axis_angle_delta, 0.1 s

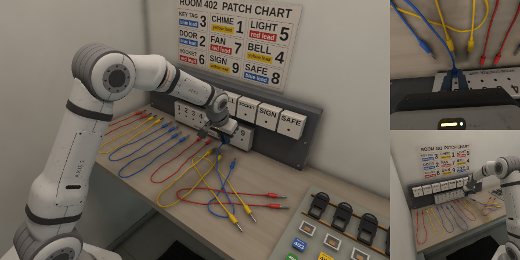R 612 -292 65, 40 -16 -90, 36 93 0, 13. Camera -184 -403 608, 81 23 -53, 29 -96 2

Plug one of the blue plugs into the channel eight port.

position: 0.0 0.0 0.0; gripper: 0.0
